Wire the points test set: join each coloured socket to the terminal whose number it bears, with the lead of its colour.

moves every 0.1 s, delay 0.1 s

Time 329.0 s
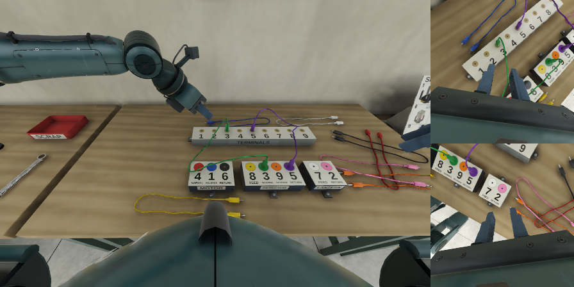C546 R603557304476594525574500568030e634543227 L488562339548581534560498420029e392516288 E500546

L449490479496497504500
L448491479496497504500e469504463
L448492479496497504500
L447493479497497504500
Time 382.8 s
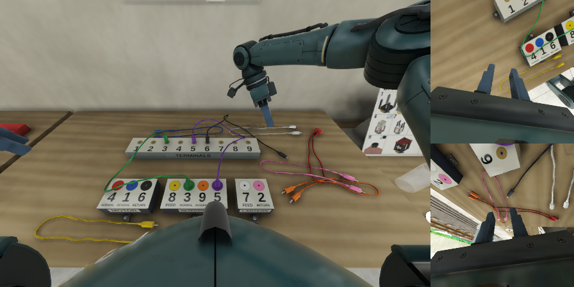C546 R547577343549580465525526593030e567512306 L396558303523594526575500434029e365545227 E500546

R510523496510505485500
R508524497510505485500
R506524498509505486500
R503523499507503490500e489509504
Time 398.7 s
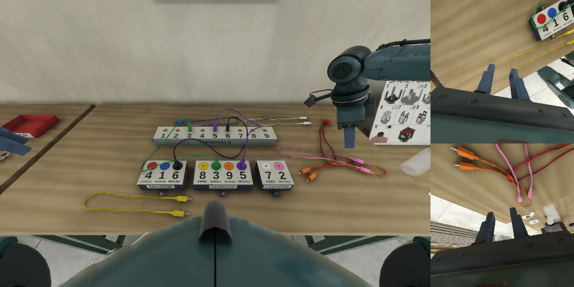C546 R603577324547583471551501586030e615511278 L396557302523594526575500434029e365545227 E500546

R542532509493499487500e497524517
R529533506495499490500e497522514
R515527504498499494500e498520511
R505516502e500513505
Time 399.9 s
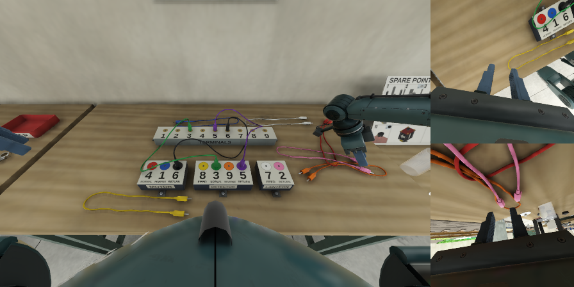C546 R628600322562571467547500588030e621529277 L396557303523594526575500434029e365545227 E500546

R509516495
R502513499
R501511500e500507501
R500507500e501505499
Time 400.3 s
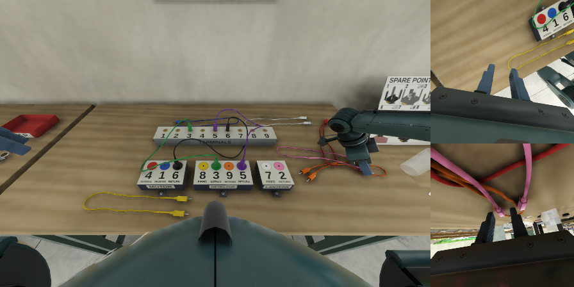C546 R631606320563570468546499589030e622532276 L396557303523594526575500434029e365545227 E500546

Re501504499
hold
hold
R500501500
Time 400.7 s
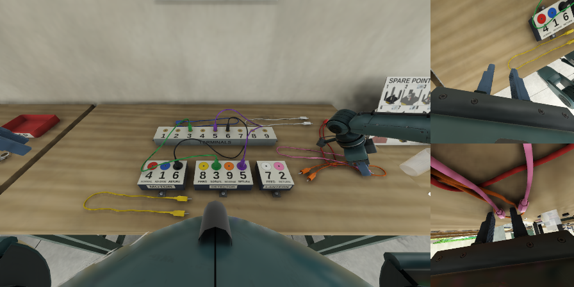C546 R631606320564570467546500589030e622533276 L397558303523594526575500434029e366545227 E500546

R500497500501500501470
R500496500
hold
hold
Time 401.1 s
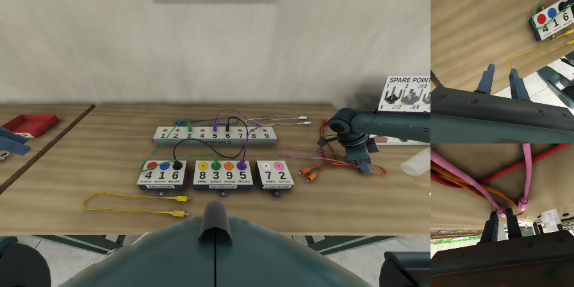C546 R631605320563571468546499589014e623532275 L396557303523594526575500434029e365545227 E500546

hold
hold
R500499500
hold
hold
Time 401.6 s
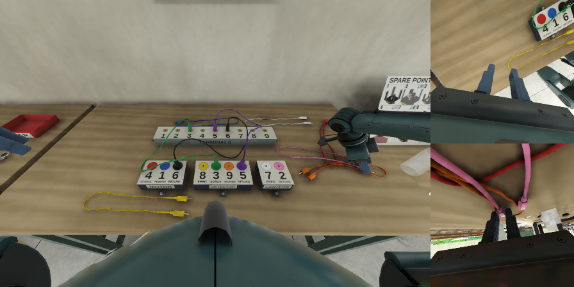C546 R631605320563571468546499589014e623532275 L396557303523594526575500434029e365545227 E500546

hold
R497493495500502500500
R494488489500505500500
R489494480500508501500
R486505473499509500500
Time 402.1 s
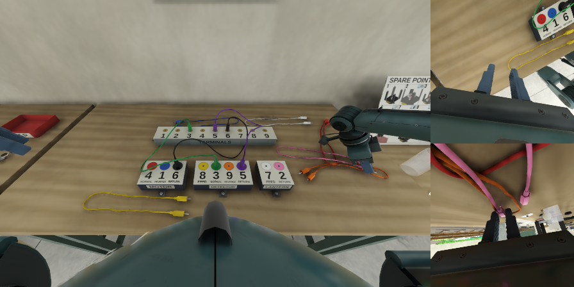C546 R630603318562571466549499587014e623531274 L396557303523594526575500434029e365545227 E500546

R489511480499506500500
R496511492500502500515
hold
R500502501
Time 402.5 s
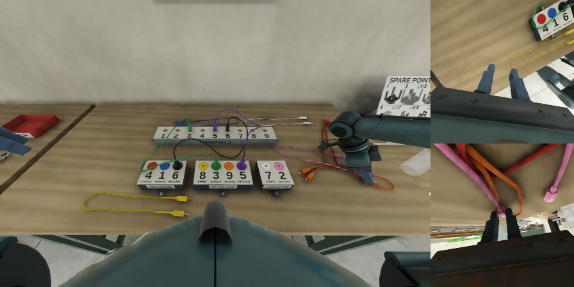C546 R626606310559571461556499583025e625533271 L396558303523594526575500434029e365545227 E500546

hold
hold
hold
R501499499
R502499498
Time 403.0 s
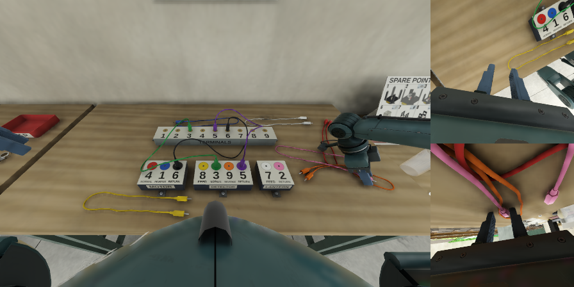C546 R626606310559571461556499583029e625533271 L396558303523594526575500434029e365545227 E500546

R502503498
R501507500
hold
hold
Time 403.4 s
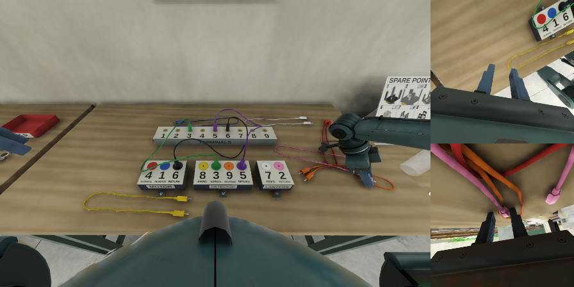C546 R627606310559570461556499583029e625534272 L396558303523594526575500434029e366545227 E500546

R500506500500500501500
hold
R500505501
R499503504501499501500
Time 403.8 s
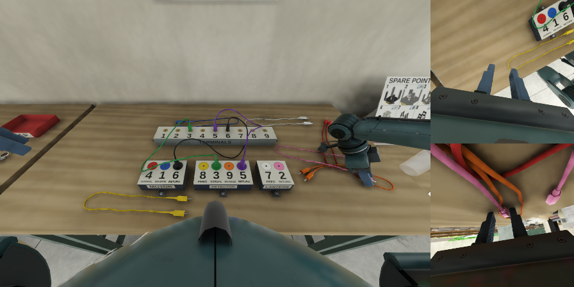C546 R627606310559570460556500583029e625534272 L397558303523594526575500434029e366545227 E500546

R498500507501498501500
R498501508
R499501505502499500471
hold
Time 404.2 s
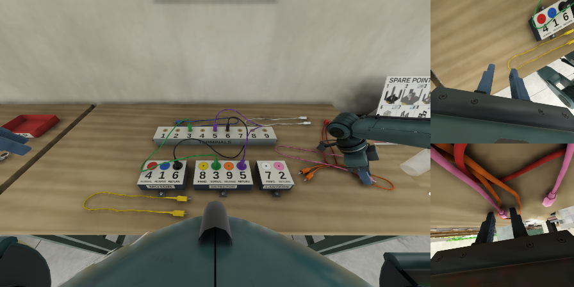C546 R626606311560570461554501584029e624533273 L396558302523594526575500434029e365545227 E500546

hold
hold
hold
hold
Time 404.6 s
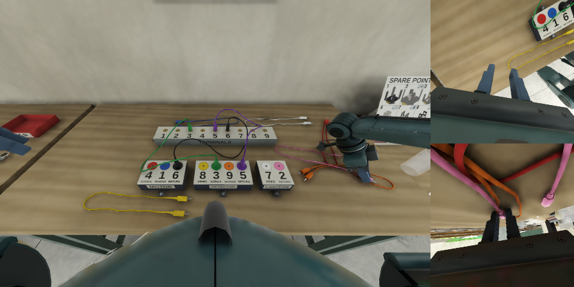C546 R626606312560571462554499584014e624533273 L396557303523594526575500434029e365545227 E500546

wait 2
R500496500
R500489500e501493497
R500478500
R500472500
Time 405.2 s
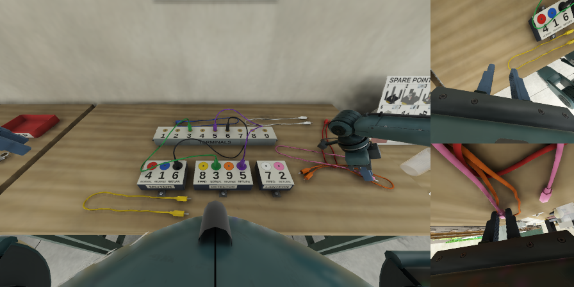C546 R626602312560571463554499584014e625531271 L396557302523594526575500434029e365545227 E500546

R500480500
R500493500499500500500
hold
hold
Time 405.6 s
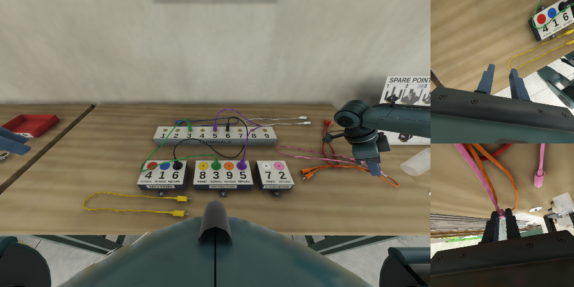C546 R626597312560571462554500584014e625530270 L396557303523594526575500434029e365545227 E500546

R502513503
R504524506
R503525505
R501517502501500500514
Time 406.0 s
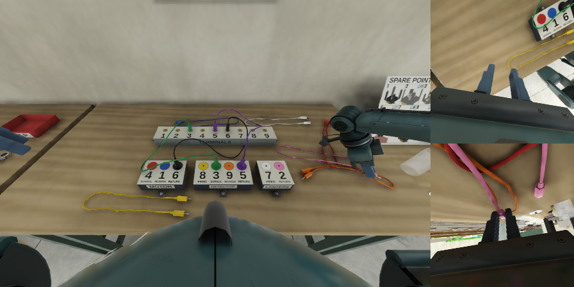C546 R627604313560570462554500584014e624532273 L396557302523594526575500434029e365545227 E500546

R500509500
hold
hold
R500498500
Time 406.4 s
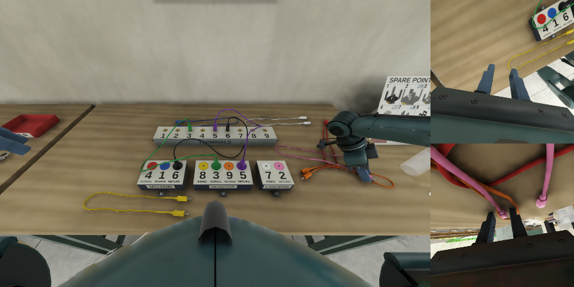C546 R627606313560571462554499584028e624533274 L396557303523594526575500434029e365545227 E500546

R502491499
R504484497
R509484494
R513489491
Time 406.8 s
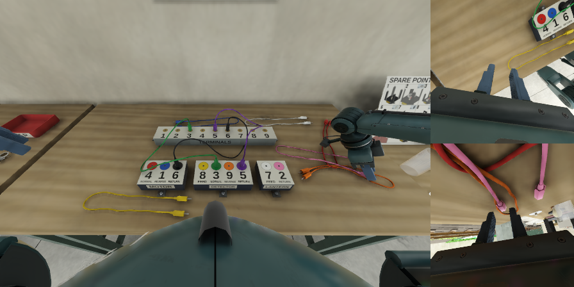C546 R629601312560571462554499584028e626532270 L396557303523594526575500434029e365545227 E500546

R511495493
hold
hold
hold
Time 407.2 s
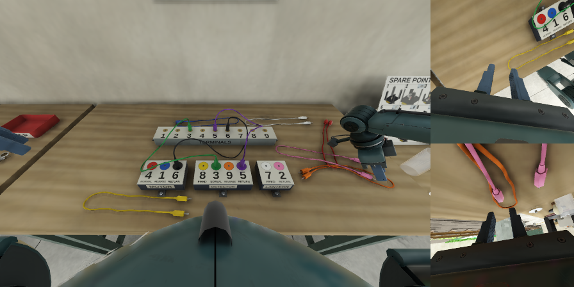C546 R632600310560571462554499584028e627532267 L396557303523594526575500434029e365545227 E500546

R511502500499499500472e501499498
R520505499499498500500e502500496
R517508499e502501496
R509510500e500502500
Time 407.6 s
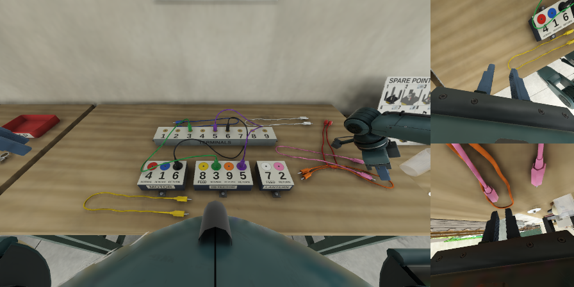C546 R637602310560570463553500585005e627532266 L396558303523594526575500434029e365545227 E500546

R503510500
R500510500
R500509500
R500508500
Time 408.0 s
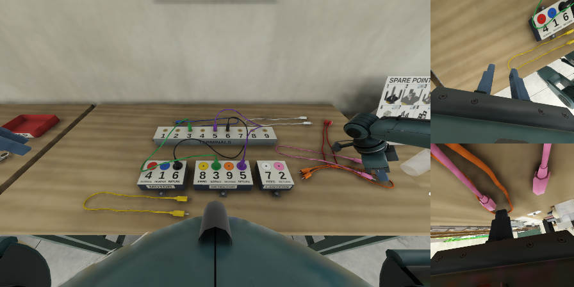C546 R638606310561570463552500585000e627533267 L396558303523594526575500434029e365545227 E500546

R500505500
hold
hold
R498501498500500501527
R497500496
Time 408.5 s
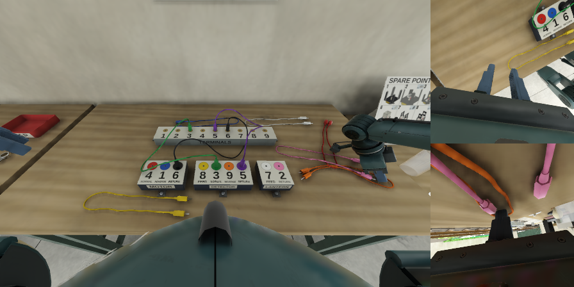C546 R638606310561570463552500585000e627533268 L396558303523594526575500434029e366545227 E500546

R496499494
R496499493
hold
hold
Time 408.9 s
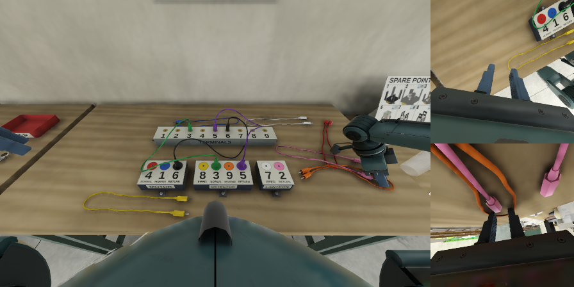C546 R637606308560570463552500585027e628533266 L396558303523594526575500434029e365545227 E500546

hold
R494500504
R488500508
R485500510
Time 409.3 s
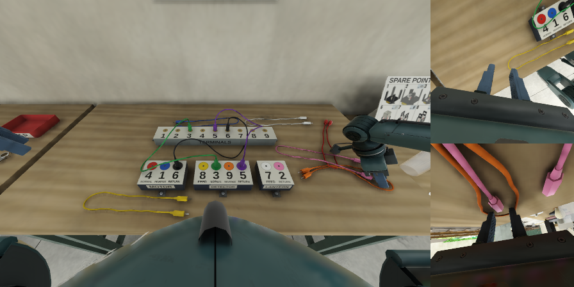C546 R635606309560571463552500585027e627533268 L396557303523594526575500434029e365545227 E500546

R485500509
R485500508
R487500508
R492500505
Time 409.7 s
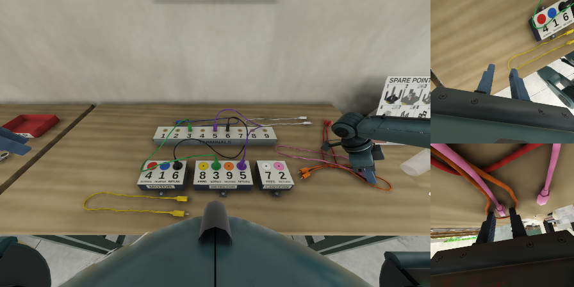C546 R629606313560570463552500585027e624533273 L396558303523594526575500434029e365545227 E500546

hold
hold
hold
hold
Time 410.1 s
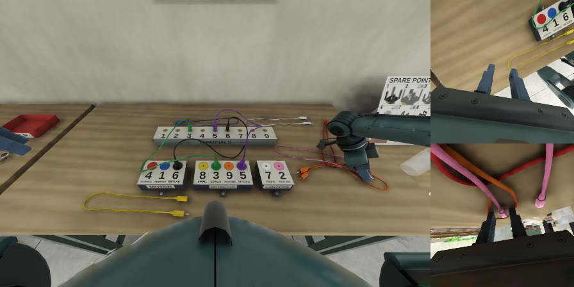C546 R627606314560570463552500585027e624533274 L396558303523594526575500434029e365545227 E500546

R500500502
R499500504
hold
R499501501
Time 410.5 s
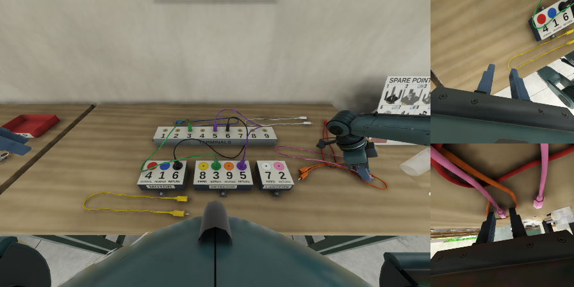C546 R627606315560570463552500585027e623533274 L396558303523594526575500434029e365545227 E500546

hold
R500501500500499500490
R500500500500499500490
R500500500500500500490
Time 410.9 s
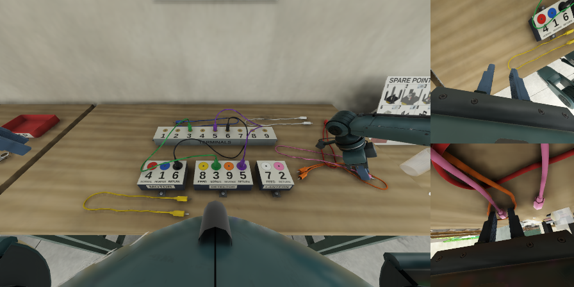C546 R627606314561570463552500586017e623533274 L396558303523594526575500434029e365545227 E500546

R500500500500500500483
hold
hold
hold
hold
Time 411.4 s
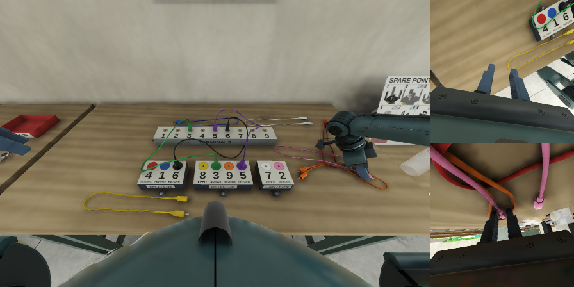C546 R627606314561570463552500586014e623533274 L396558303523594526575500434029e365545227 E500546

hold
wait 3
R500489500
R500476501500499500500
R498461503500494500500
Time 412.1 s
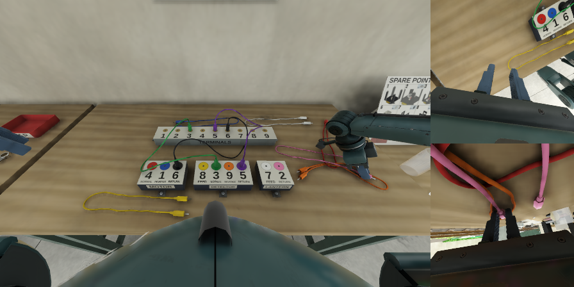C546 R627603315561571463552500586014e624532273 L396558302523594526575500434029e365545227 E500546

R497451505499490499500
R495445507499488498500
R494445508499487498500e500477492
R493446509499487498500e496469495
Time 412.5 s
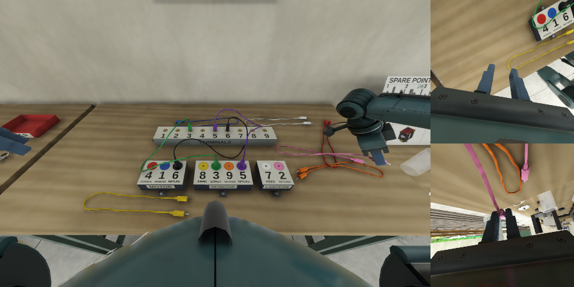C546 R625583317566570472539500592014e625525268 L396558303523594526575500434029e365545227 E500546

R493446511499487498500e492465497
R492446512500487498500e490464496
R491447513500487498500e489467496
R491447514500487498500e489470496
